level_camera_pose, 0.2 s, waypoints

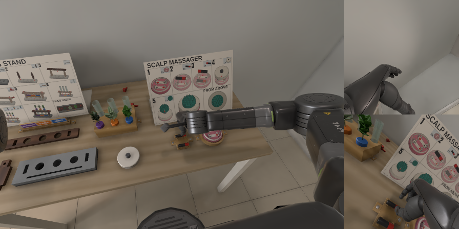R 42 604 399, -1 100 0, -22 -1 98, 11, tips 15 28 124, 16 65 126, 6 44 74, -10 40 66, -21 39 60. L -149 -18 432, 100 -6 0, 0 5 -100, 96, tips 15 12 123, 21 -106 124, 4 -106 125, -13 -107 122, -28 -104 102. Base. Head -12 51. Camera 661, 0 78 63, 100 0 0
R510651350499600500478499598011t500500500i500500500m500500500r500500500l500500500 L463496358600494500500505400096t500500500i500500500m500500500r500500500l500500500 B500500500 E500500

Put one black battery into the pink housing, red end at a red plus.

R510652349500600500477500597011i500501500r500501500l501500500
